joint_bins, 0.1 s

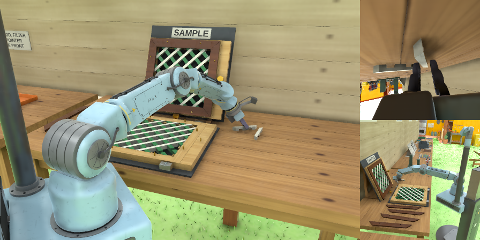R joints -33 77 -21 40 -25 46 -131, 806 281 25, 58 -20 -79, 34 94 1, 19. Torso joints 516. Base. Camera -24 -606 524, 45 81 -37, 87 -49 0

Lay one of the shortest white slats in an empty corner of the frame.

128 130 128 127 128 126 130 1 128 128 128 128
